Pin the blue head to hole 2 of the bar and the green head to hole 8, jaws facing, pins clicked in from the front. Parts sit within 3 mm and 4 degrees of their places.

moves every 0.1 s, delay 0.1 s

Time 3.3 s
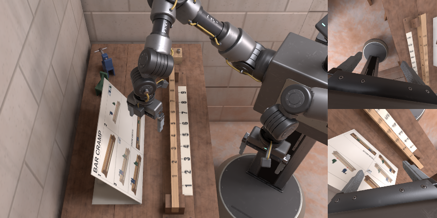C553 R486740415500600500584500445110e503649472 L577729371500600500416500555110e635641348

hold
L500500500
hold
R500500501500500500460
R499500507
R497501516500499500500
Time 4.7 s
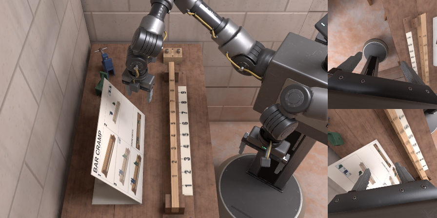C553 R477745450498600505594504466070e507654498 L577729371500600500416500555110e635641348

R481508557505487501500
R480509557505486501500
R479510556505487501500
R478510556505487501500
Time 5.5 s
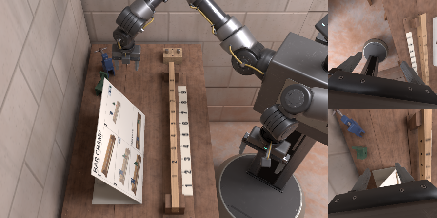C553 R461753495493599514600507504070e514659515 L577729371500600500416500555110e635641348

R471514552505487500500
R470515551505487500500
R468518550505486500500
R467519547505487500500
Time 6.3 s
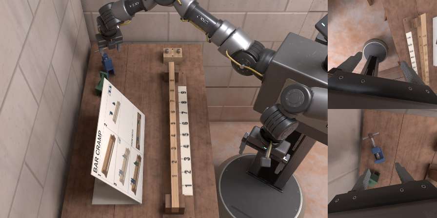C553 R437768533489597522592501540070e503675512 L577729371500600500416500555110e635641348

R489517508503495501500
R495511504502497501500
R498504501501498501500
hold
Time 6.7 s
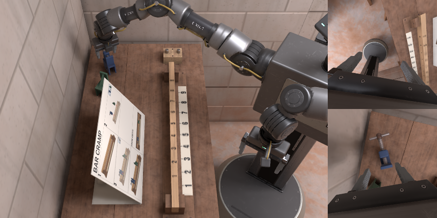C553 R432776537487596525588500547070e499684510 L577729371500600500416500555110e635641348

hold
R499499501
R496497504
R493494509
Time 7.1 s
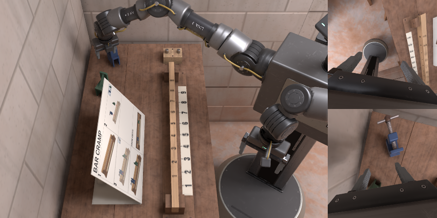C553 R431776538486596525588500548070e499684510 L577729371500600500416500555110e635641348

R488489519500499500500
R486486527500498500500
R494489530500497500500
R505497526
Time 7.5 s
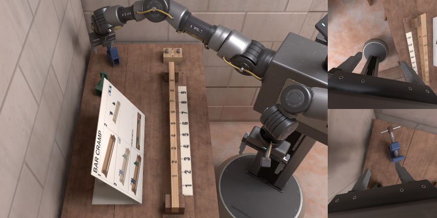C553 R427773545486596525587500549070e496688507 L577729371500600500416500555110e635641348

R515505517500498501500
R520511508
R518512501500499500500
R511509499
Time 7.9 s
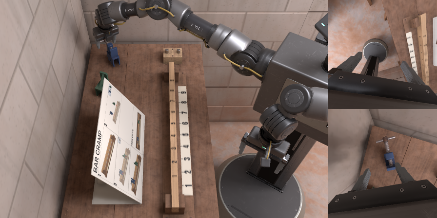C553 R431774552485596524586501551070e500688514 L577729371500600500416500555110e635641348

R504505499
hold
R501500500
hold
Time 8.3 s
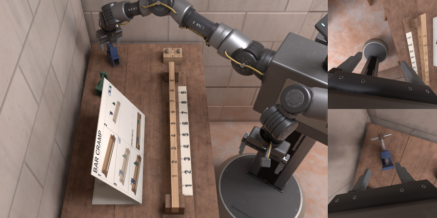C553 R434777552485596524586500552070e501687516 L577729371500600500416500555110e635641348

hold
R501502503501499500500
R502508508
R504519511
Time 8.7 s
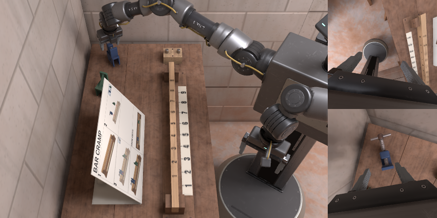C553 R434777552485596524585500552070e502687516 L577729371500600500416500555110e635641348

R504528513
R503534509
R501534504
R500529500
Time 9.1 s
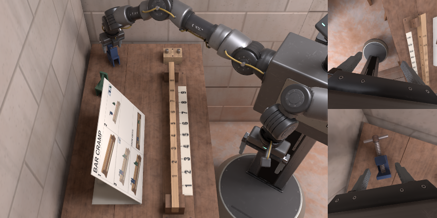C553 R436787557486596524585500552070e501694517 L577729371500600500416500555110e635641348

R500523499
R501516500
R501510500
R500504500
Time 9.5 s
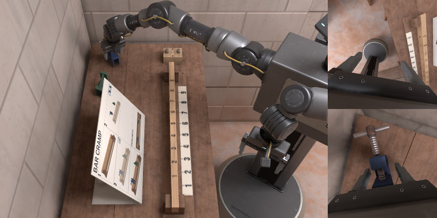C553 R436797557485596524585500552070e499702516 L577729371500600500416500555110e635641348

hold
hold
R501500500500499500460
R501500500500499500460
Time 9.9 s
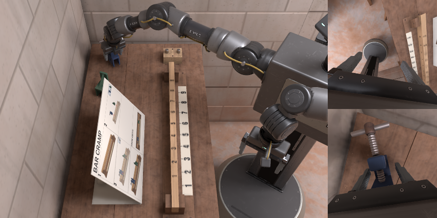C553 R436798557485596525585500552070e499703516 L577729371500600500416500555110e635641348

R500500500500500500460
R500500500500500500460
R500500500500500500460
R501500500500500500462
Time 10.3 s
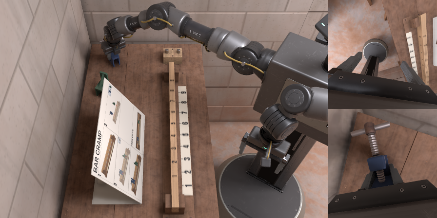C553 R436799557485596524585500553038e499703516 L577729371500600500416500555110e635641348

hold
hold
R501494500
R501485499
R501469497500498499500
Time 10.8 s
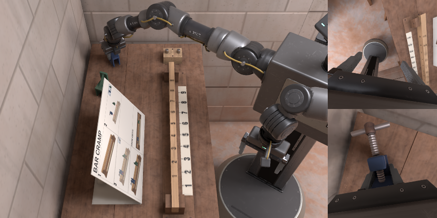C553 R436798557486596524585500553038e499702516 L576729371500600500416500555110e635641348

R501454493500495500500
R505444483500490498500
R507442475500485497500
R507446468500482496500
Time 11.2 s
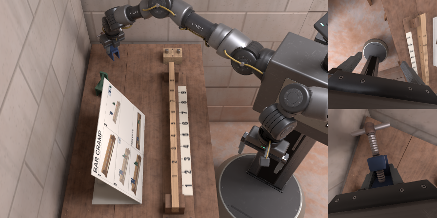C553 R437782552486597522579498561038e502690517 L576729371500600500416500555110e635641348

R508452464499481496500
R510456459499481496500
R512459456499481497500
R515462452499481497500
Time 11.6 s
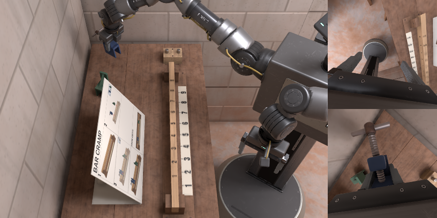C553 R440763535487598517558494581038e508667514 L576729371500600500416500555110e635641348

R517464451499480497500
R518468449499480498500
R518471448499481498500
R519475447499481498500
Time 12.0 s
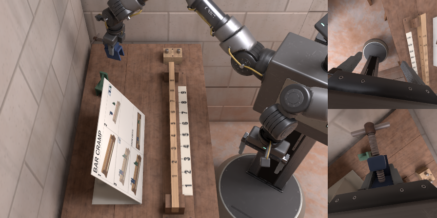C553 R446753518486598513537493593038e513657511 L576729371500600500416500555110e635641348

R520477447499480498500
R522480447499480499500
R523481447499480499500
R523484447499480499500
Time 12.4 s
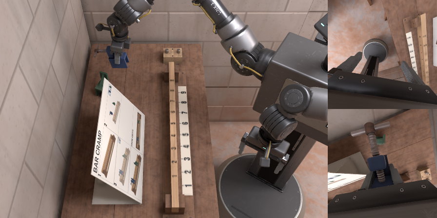C553 R455745495487599508506493600038e520645505 L576729371500600500416500555110e635641348

R523486448498480499500
R524489449498480499500e505496501
R525491450498480499500e500504508
R525493451498480500500
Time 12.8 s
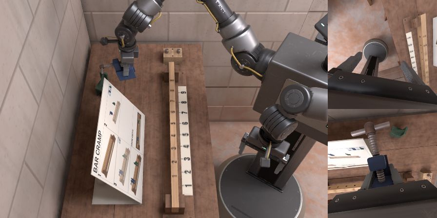C553 R463742477487599503482495598038e521642503 L576729371500600500416500555110e635641348

R524494453497480500500
R525496453497480499500e493506499
R525497454497481499500e490509498
R526499455497480500500e491505492
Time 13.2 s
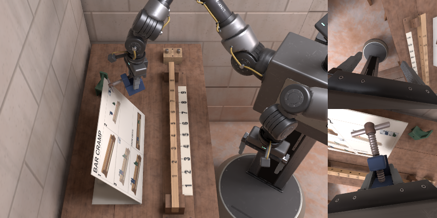C553 R473741458489599497455498589038e520643503 L577729371500600500416500555110e635641348

R526501457497480500500e492500486
R526502457497480500500e492499484
R526503457496481500500e491500482
R527504458496481500500e491500480
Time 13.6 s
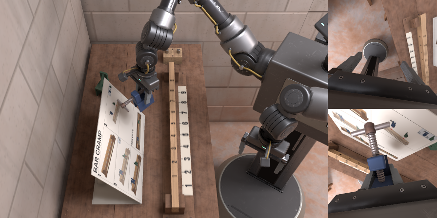C553 R483743441491599491432500574038e516644498 L576729371500600500416500555110e635641348

R527506458496480500500e489501478
R526508460496480501500e489502476
R527510460495480501500e489503474
R527512461495481501500e488504471
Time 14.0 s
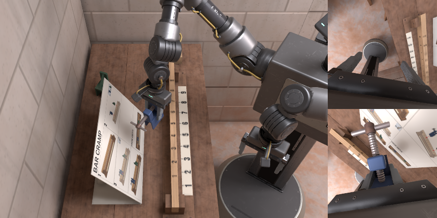C553 R493747424494599485415503552038e511645488 L576729371500600500416500555110e635641348

R528514462495481501500e488506468
R527517463495481502500e484513470
R527520464495480502500e481520469
R524524468495481502500
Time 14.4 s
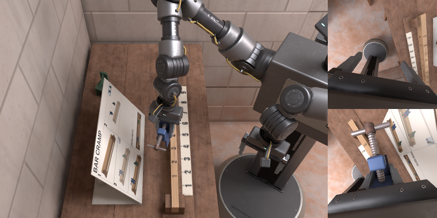C553 R504755409497598479404503527038e505647475 L577729371500600500416500555110e635641348

R521526474495483502500
R516525482496486502500
R511521488497489502500
R506515494497493502500
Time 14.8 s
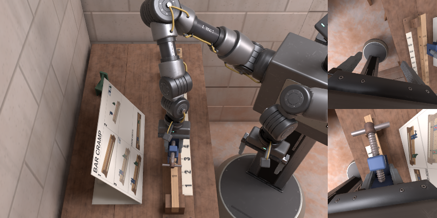C553 R511767399500597474400501504038e499655461 L576729371500600500416500555110e635641348

R502508498498496501500
R501502500498498500500
hold
hold
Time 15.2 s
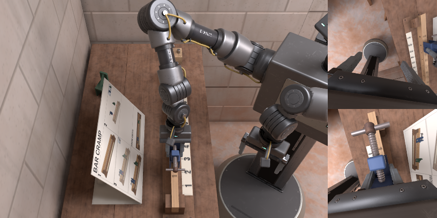C553 R512771398501596472400500499038e496659458 L576729371500600500416500555110e635641348

hold
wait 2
R502496500
hold
hold
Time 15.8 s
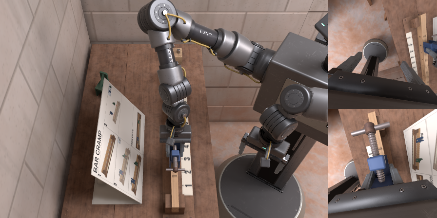C553 R512771398501596472400500499038e496659458 L576729371500600500416500555110e635641348

hold
R501500499498499501500
R501504499
R501508500
R501510500499500500500
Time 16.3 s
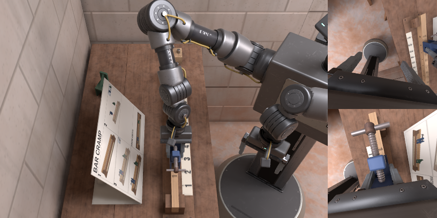C553 R513772398500596471400499498038e495660458 L577729371500600500416500555110e635641348

R501514500
R502517500
R502518501
R502516501
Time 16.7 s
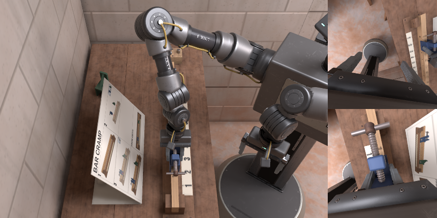C553 R512779398500596471400499498038e493665455 L576729371500600500416500555110e635641348

R502512501
R502507501
R502502501
R502501500500500500532
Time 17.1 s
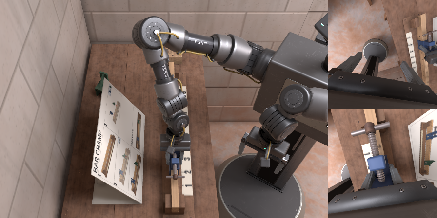C553 R512786398500596471400499498038e491671452 L576729371500600500416500555110e635641348

hold
hold
hold
hold
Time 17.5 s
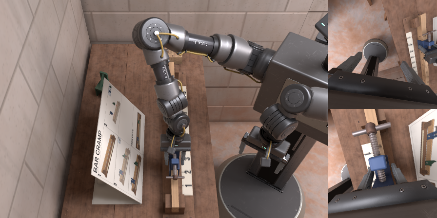C553 R513786398500596470400499498057e491671452 L577729371500600500416500555110e635641348

hold
hold
hold
hold
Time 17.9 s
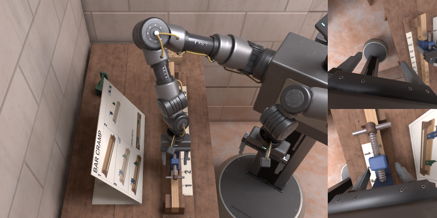C553 R513786398500596471400499498070e491671452 L577729371500600500416500555110e635641348

R500493500
R500485500
R500474500
R500465501
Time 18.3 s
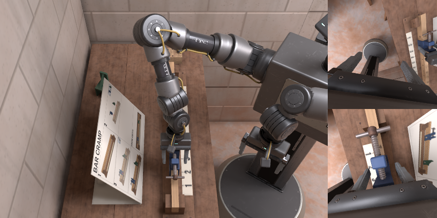C553 R513782398500596471400500498070e492669453 L577729371500600500416500555110e635641348

R498456507501501500500
R494453516502502499500
R488458530504505498500
R482467543507508497500
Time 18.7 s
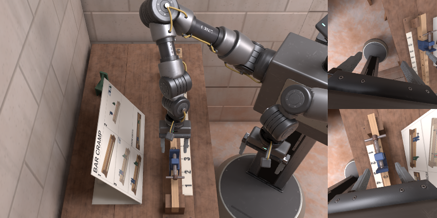C553 R511765402500596472400500500070e497657464 L577729371500600500416500555110e635641348

R477478551510511497500
R474486554512512496500
R473492555514514496500
R472495554515514496500
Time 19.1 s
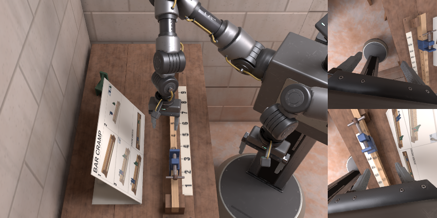C553 R502756423502599485401504516070e503653484 L577729371500600500416500555110e635641348

R471498555515514496500e508494512
R469500555514514496500e506496509
R468502554512513497500e504499506
R466503553511511498500
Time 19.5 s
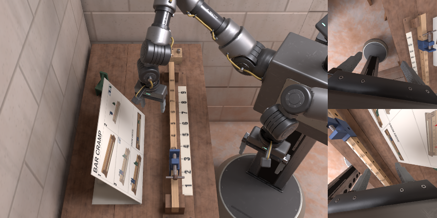C553 R488756447507600504408505538070e506652492 L577729371500600500416500555110e635641348

R465503551508508499500
R464504550506506499500
R462505549
R460506548501501501500
